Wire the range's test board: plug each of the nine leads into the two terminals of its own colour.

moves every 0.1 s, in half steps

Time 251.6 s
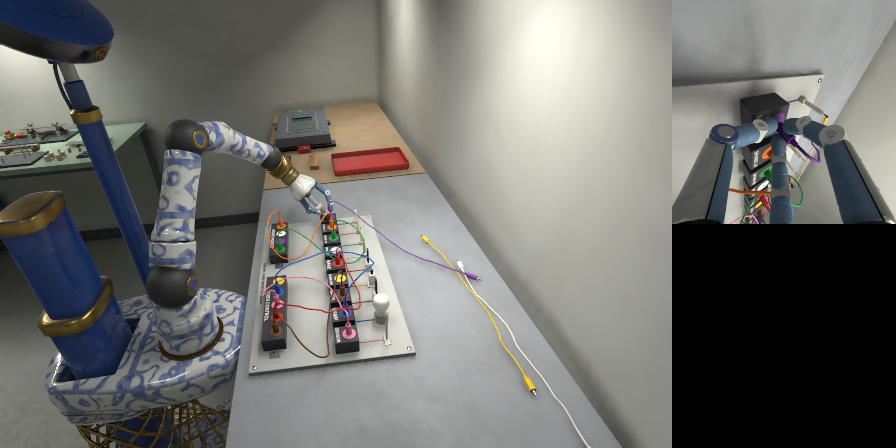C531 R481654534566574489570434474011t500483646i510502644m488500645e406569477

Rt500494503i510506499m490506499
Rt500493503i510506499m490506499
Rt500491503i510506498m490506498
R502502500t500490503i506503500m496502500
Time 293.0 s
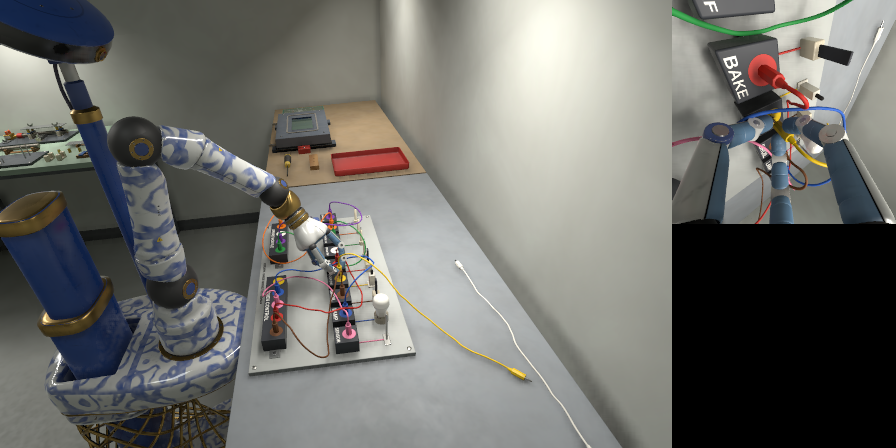C531 R490651454557577474563438454015t500477646i511501644m488499644e401554432

R500510500
R500510500
R500508500
hold
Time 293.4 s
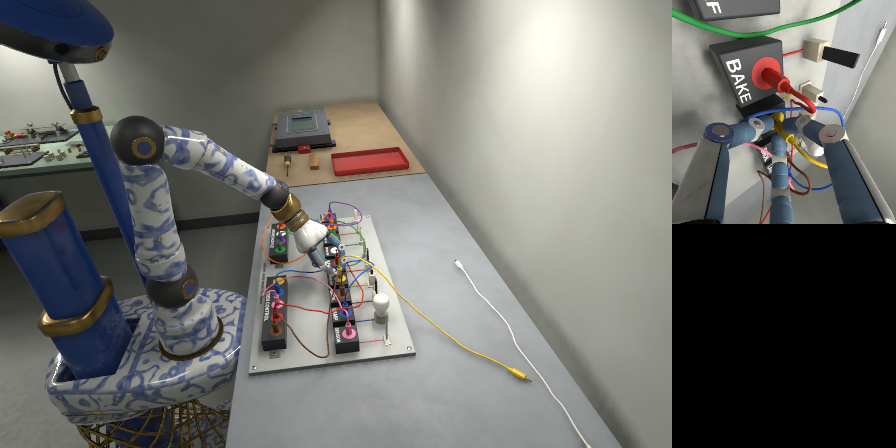C531 R490653454558577474563437454014t500478646i511501644m488500644e401554434

R500504500t500499501
Rt500498502
Rt500497502
Rt500496502
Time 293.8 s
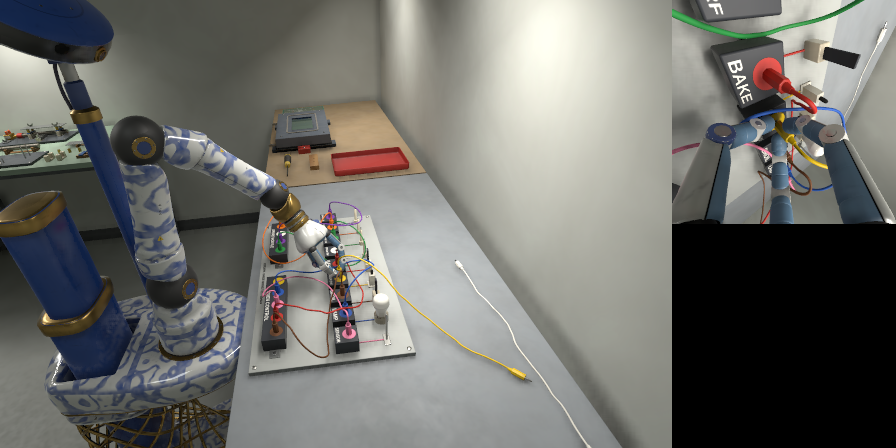C531 R490653455558577474563438454013t500479646i511501644m488500644e401554434

Rt500500502i499502498m500502498
Rt500502502i510506499m490506499
Rt500503501m490506498
Ri511505498m490506498
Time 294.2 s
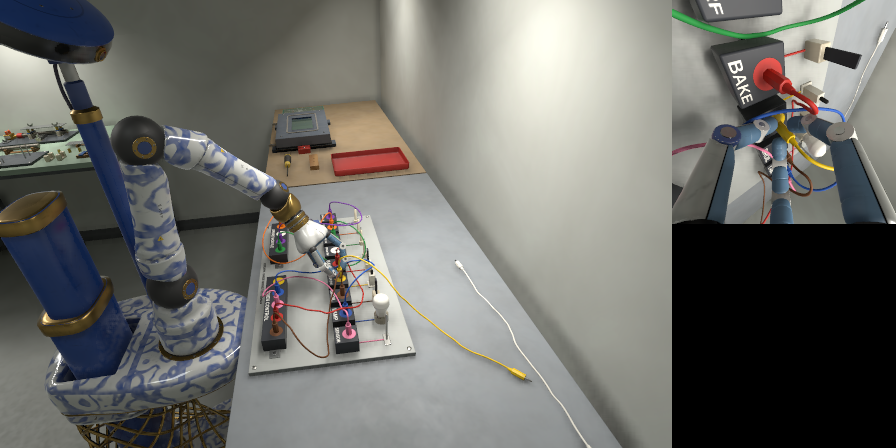C531 R490653454557578474563438454020t500483647i517505643m481504643e401554434

Rt500499500i506503500m496502501
Rt500497499i501501501m500499502
Rt500494498i499499502m503498502
Rt500493498i498499501
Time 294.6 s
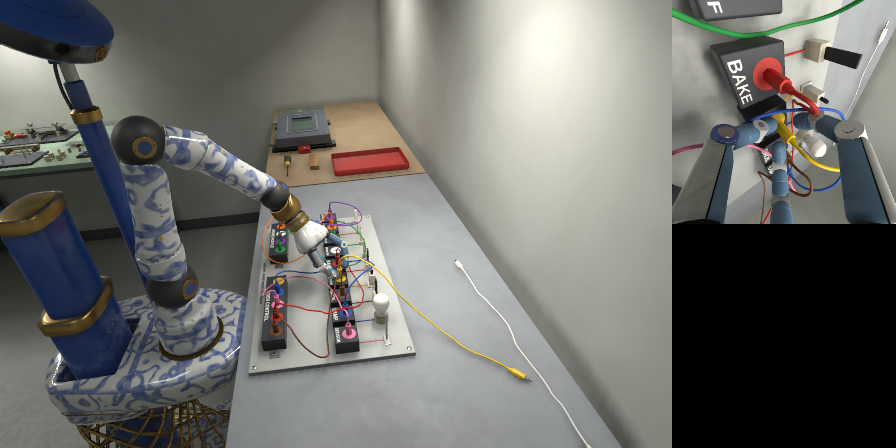C531 R490653454557577474563438454027t500481646i522507643m478505644e401554434

Rt500493499
Rt500496502
Rt500499504
Rt500502506
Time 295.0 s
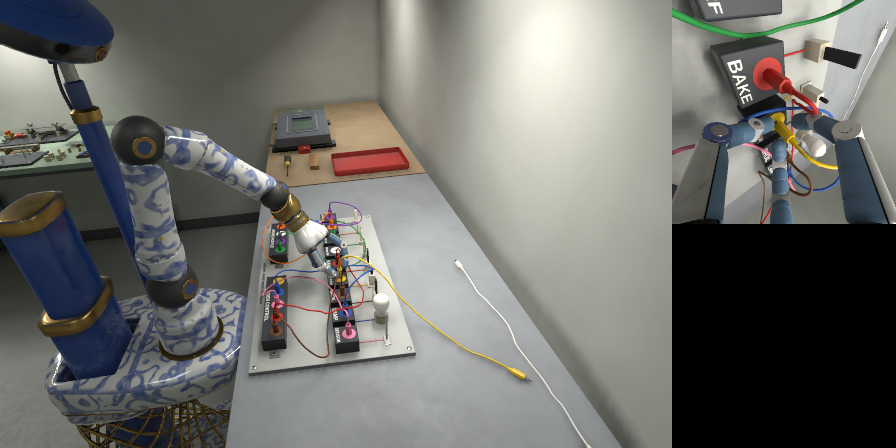C531 R490653454557577474563438454026t500479645i521507644m480504644e401554434

Rt500504505
Rt500503504
Rt500500501
Rt500495498
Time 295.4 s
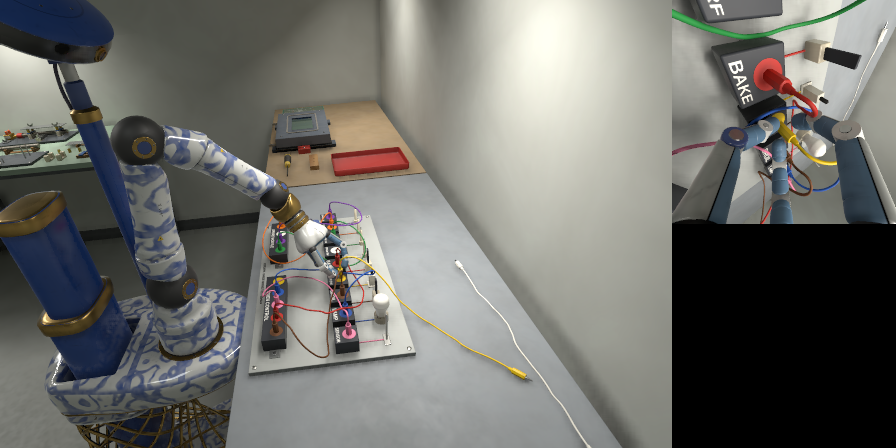C531 R490653455557578474563438454022t500485650i520506644m480504644e401554434

R502498496504500506500t500488496
R504492496508500520500t500487496
R506486496514502534500t500487495
R508480494522502548500t500497498i499500500m501501500
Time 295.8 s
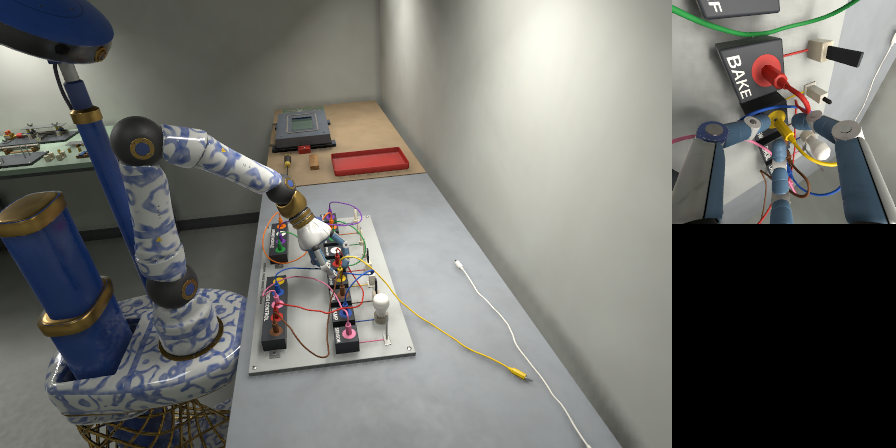C531 R490652454546586478571449451031t500472644i520506644m480504644e402554433

R510476492526502554500t500506502i498502502m502503502
R512476494526500554500t500509504i497502503m502504502
R512482498522500548500t500507502i497502502m502503501e552514560
R508488498518500536500t500504501e550516552
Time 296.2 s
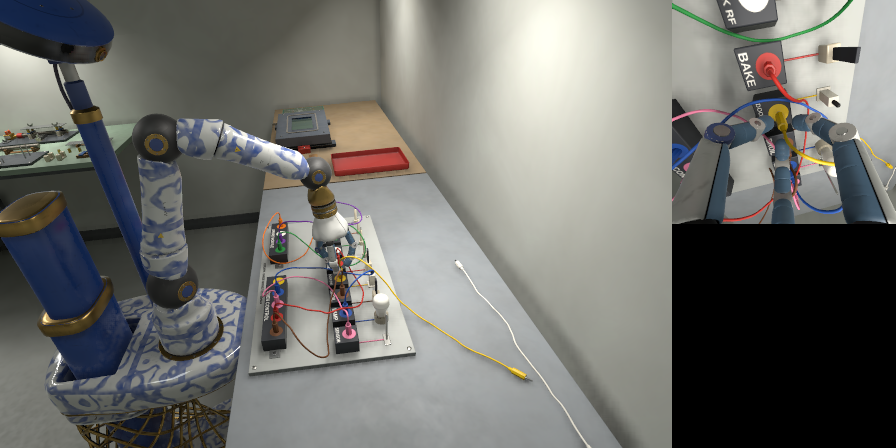C531 R491648453515599492582483445026t500478646i519509646m482508646e410556442

R504492500512500524500m501501500e538514532
R502496500506500512500
hold
hold
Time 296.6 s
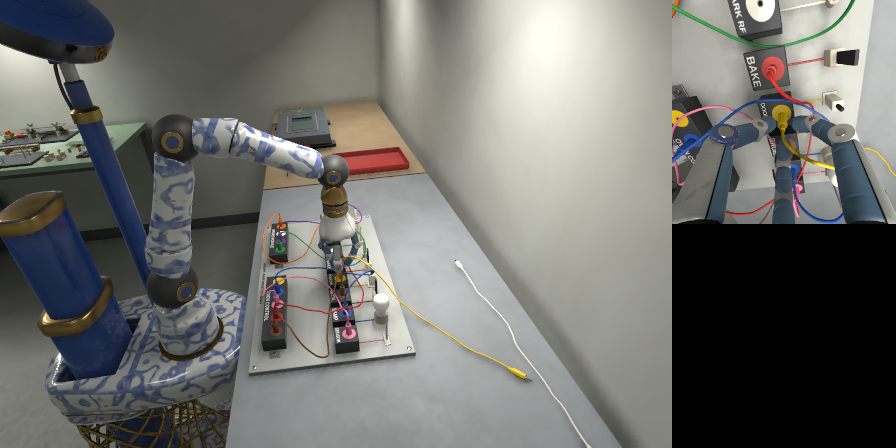C531 R492647454500600499583500445023t500481647i517509646m483509646e415558446

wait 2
R498502500t500506500i496498501m504499501
R496502502
R496502502t500506500i495498500m504498500
Rt500506500i494497500m505497500
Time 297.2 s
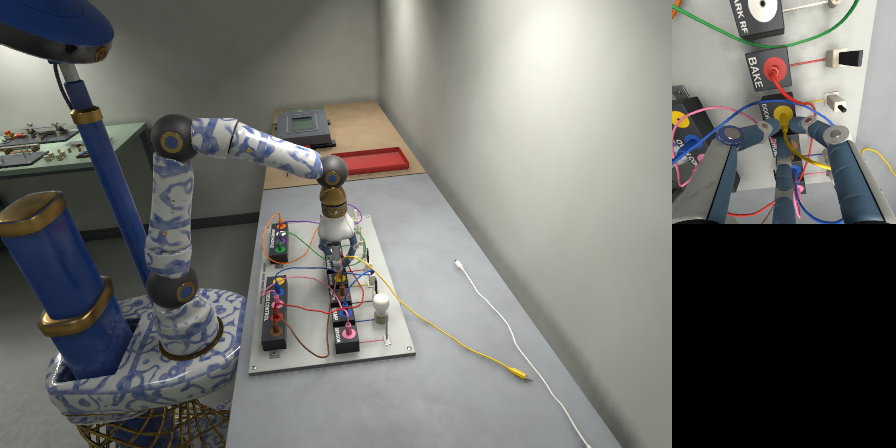C531 R491647454500600499583500445014t500487647i513507647m486508647e414558446

R500502500t500506500i494497500m505497500
R500504500t500506500i495497500m505497500
R500510500t500506499i494497499m505497499
R500516500t500502499i497498499m503498499
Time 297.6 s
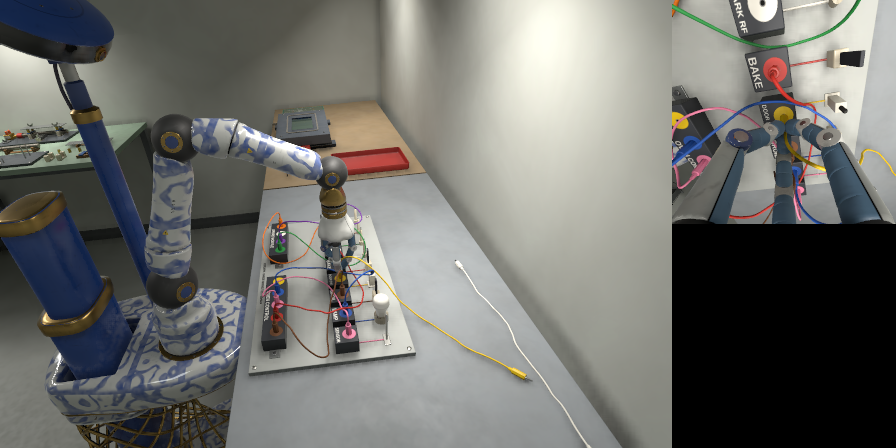C531 R491648454500600499583499445003t500493647i509505648m490506648e415558446

R500522500t500516490i479488485m521488486
R498526500t500528479i465480467m535480468
R500524498t500526483i468482472m532482473
Rt500525483
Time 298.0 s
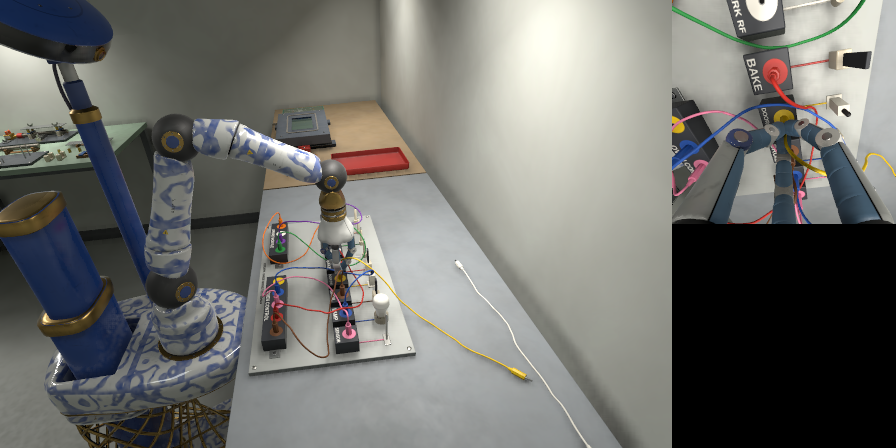C531 R491650454501600500583499444000t500494646i507503646m492505647e415558446

Ri468482472m532482472
Rt500526482i467482471m533482471
Rt500527481i466482470m533481470
Rt500528480i466481468m534481469
Rt500527480
R500510498t500518487i474486479m526486479
R500502498t500500496i494498493m507496493
R502498498t500487501i509506500m493505500
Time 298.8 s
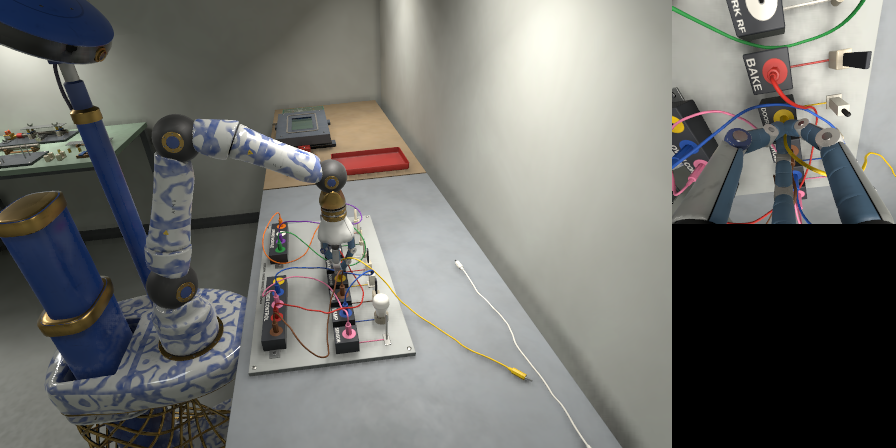C531 R491650454501600499583499445000t500494646i507503646m492504646e415558446

R500492498t500485501i511508500m490507500
R502472496t500487502i511509502m489508502
R506452494500496500500t500495500i506504501m494503501
R522426484490480496500i501501501m499501501
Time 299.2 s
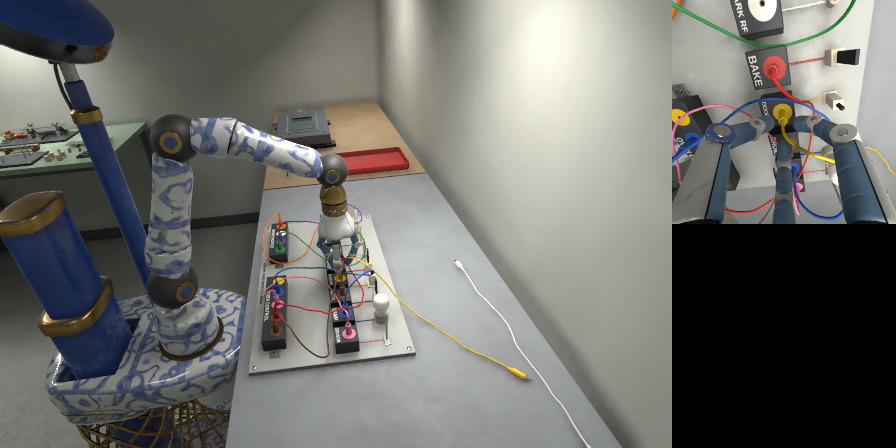C531 R491646454500600499583499445026t500478647i518510646m482511646e414557445

R542410470476460494500t500501500
R564416454464442492500
R580434442456430494500
R588456434452426498500
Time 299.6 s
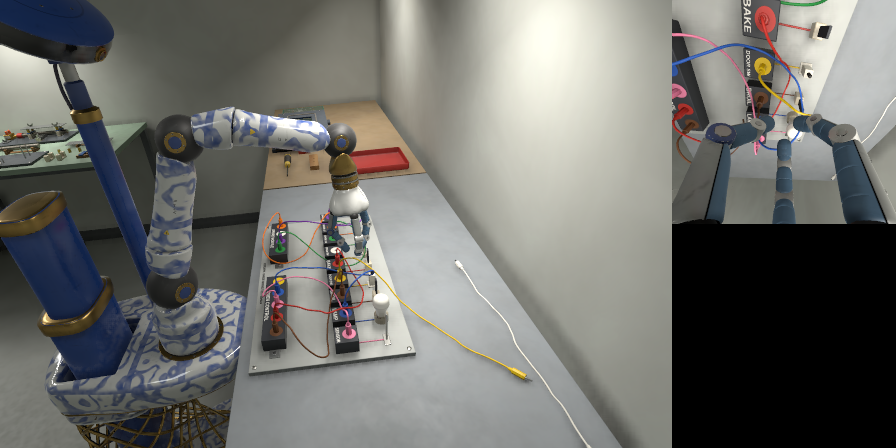C531 R501629446508598483596488475026t500479646i518511647m482511647e417559447

R588476434452424502500
R586488436452424506500
R582496438452424510500
R580502440450426516500e538522520
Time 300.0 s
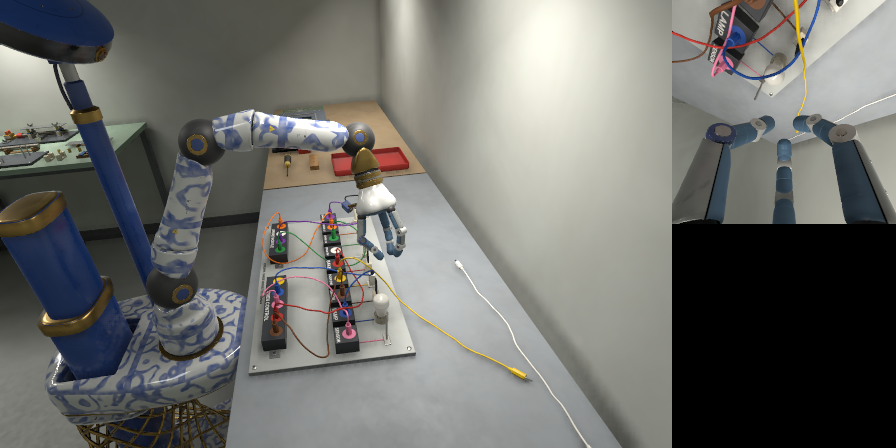C531 R522624430523587457592494538026t500479646i518511647m482511647e426563451

R578506440450428520500
R578510440450428522500
R576514438450430524500
R576520440450430528500
